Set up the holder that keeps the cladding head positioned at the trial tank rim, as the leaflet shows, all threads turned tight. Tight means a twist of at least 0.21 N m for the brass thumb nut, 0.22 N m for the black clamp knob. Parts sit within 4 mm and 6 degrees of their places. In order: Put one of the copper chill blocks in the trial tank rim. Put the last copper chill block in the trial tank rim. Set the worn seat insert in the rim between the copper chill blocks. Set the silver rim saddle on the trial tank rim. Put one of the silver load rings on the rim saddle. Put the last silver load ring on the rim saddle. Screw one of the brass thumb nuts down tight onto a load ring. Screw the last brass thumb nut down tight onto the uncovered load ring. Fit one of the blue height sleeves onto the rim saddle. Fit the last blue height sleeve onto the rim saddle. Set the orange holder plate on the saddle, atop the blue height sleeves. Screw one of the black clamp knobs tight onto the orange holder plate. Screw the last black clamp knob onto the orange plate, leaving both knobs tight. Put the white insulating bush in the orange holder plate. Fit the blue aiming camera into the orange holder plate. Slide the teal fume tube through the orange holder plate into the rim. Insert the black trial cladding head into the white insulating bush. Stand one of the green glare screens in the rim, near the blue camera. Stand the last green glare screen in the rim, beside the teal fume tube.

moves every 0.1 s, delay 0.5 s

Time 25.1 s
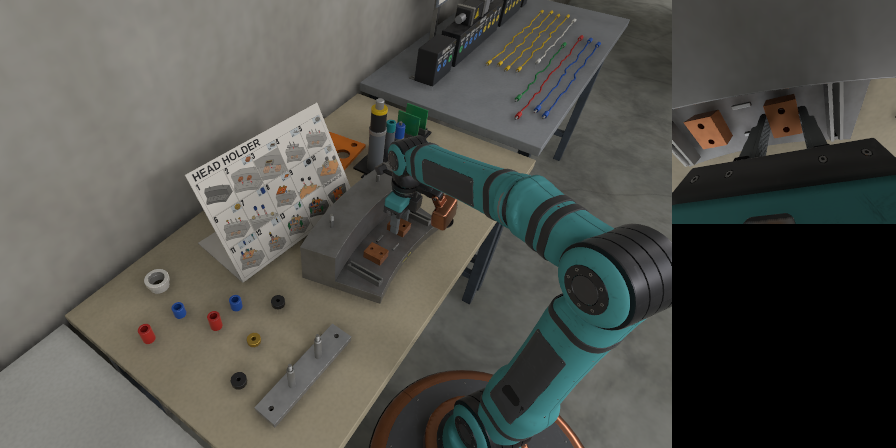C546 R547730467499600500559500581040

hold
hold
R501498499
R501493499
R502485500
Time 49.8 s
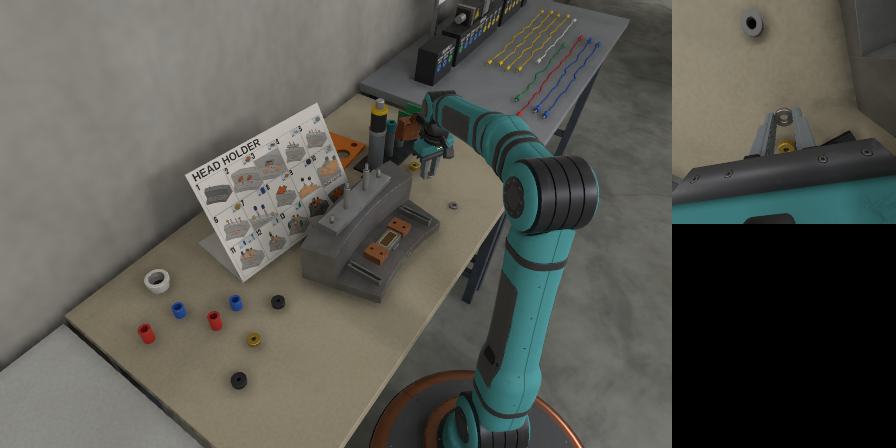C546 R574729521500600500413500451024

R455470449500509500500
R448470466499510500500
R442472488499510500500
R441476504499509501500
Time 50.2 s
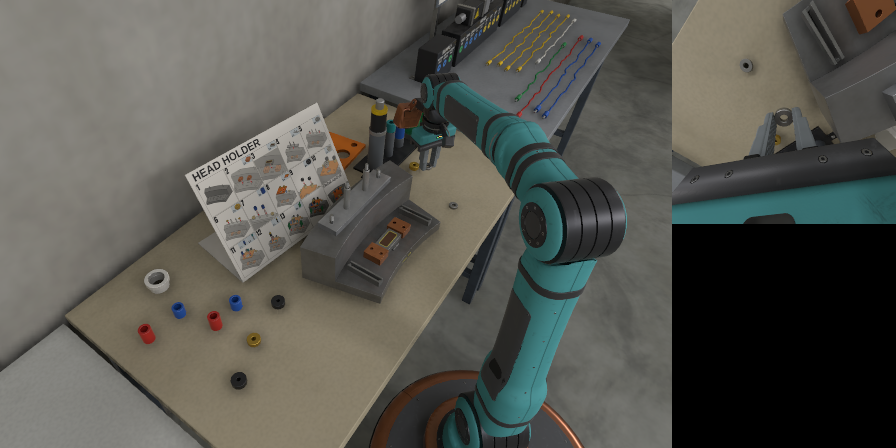C546 R568710504500600500410500457024

R448486511500507501500
R458496512500506501500
R474506508
R487510504
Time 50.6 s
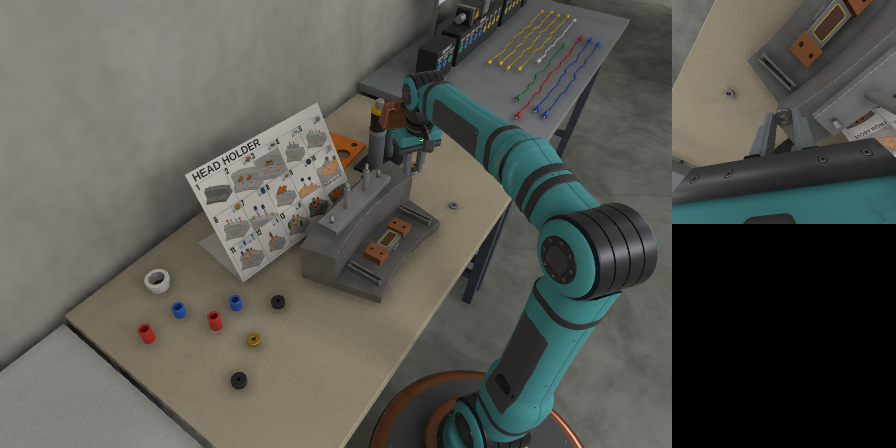C546 R553699488500600500406500467024

R496509501
hold
R500501499
hold
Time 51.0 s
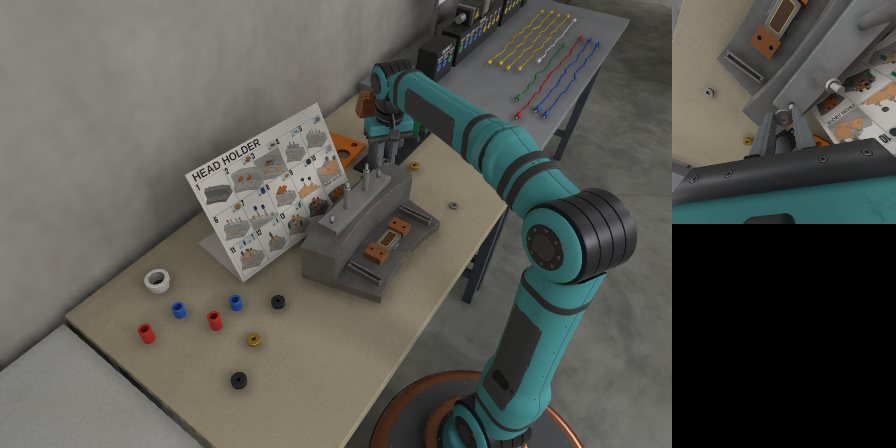C546 R536695492500600500403500475024

hold
hold
R501503499
R501507499
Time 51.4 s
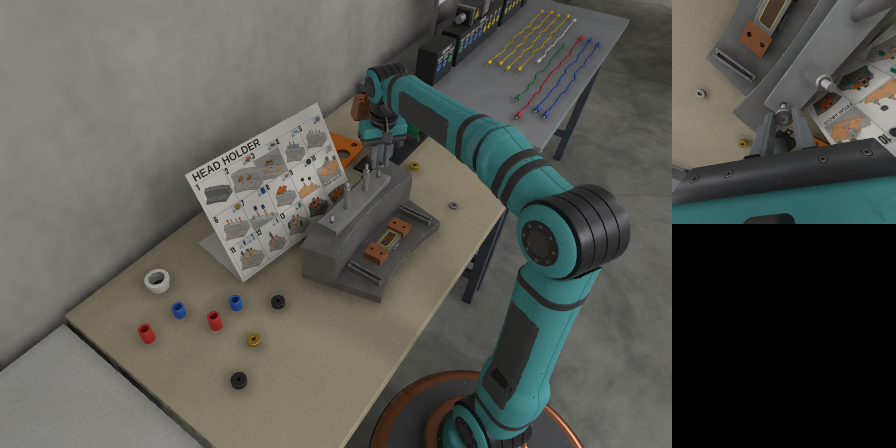C546 R534698492500600500403500476024

R501510499
R500511499
R500513499
R500515499
R501515499
R501512500
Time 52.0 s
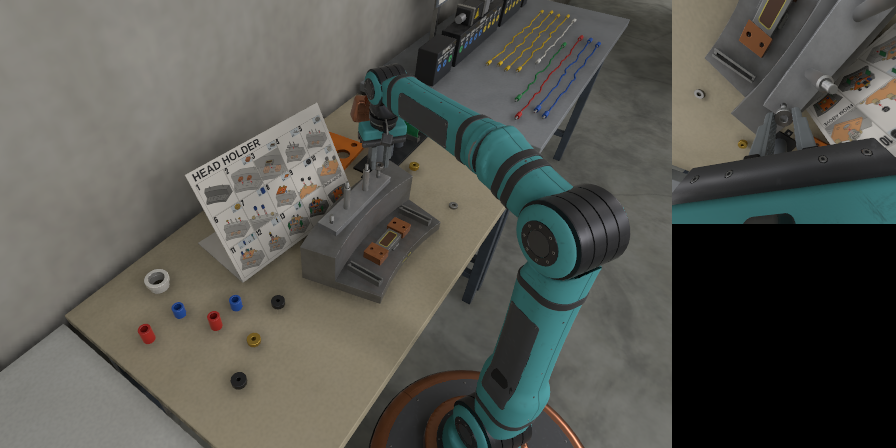C546 R534699492500600500403500476024

hold
hold
R500501499
hold
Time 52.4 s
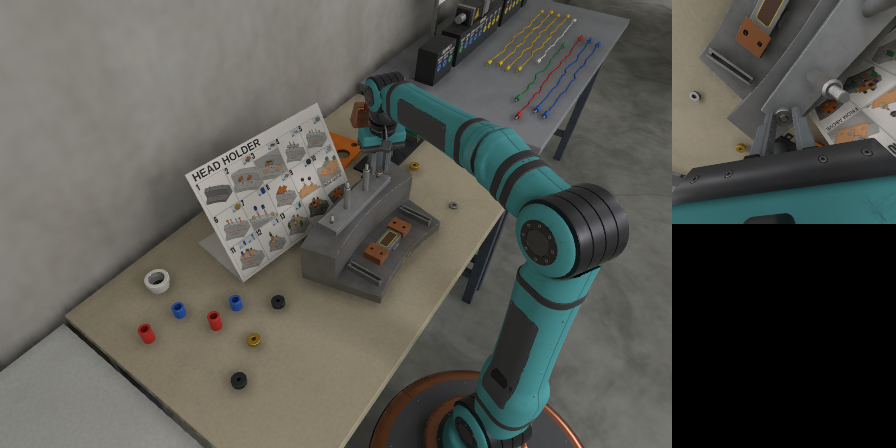C546 R533704492500600500403500476024

hold
R500501499500500499513
hold
hold
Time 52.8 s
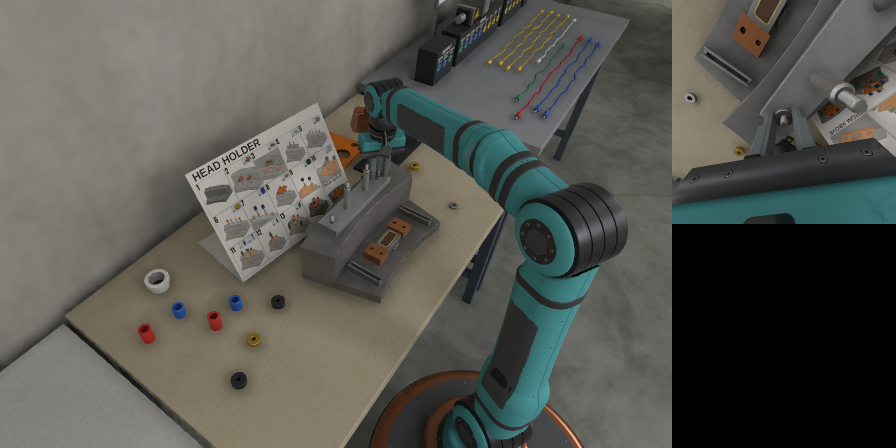C546 R534707492500600500403500476023

hold
R500496499
R500490499
R501479499
R503466499
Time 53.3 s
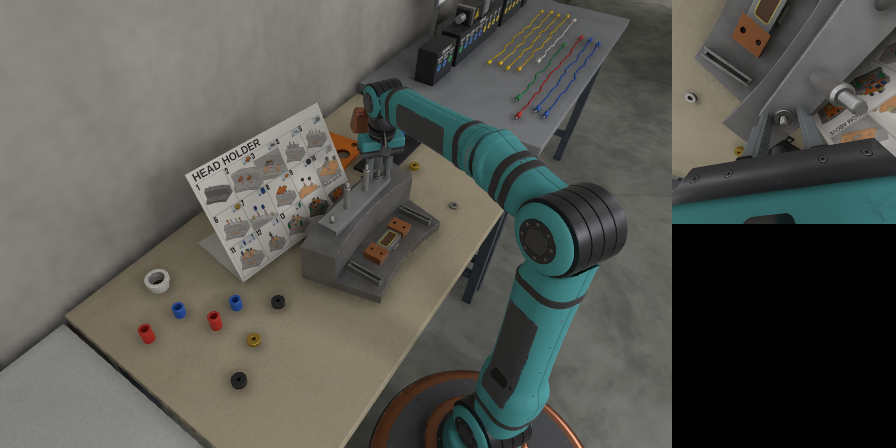C546 R533707492500600500403500476036

R508461500500501501500
R516466501
R528481502500501500500
R540500503500501500500
R552516505500502500504
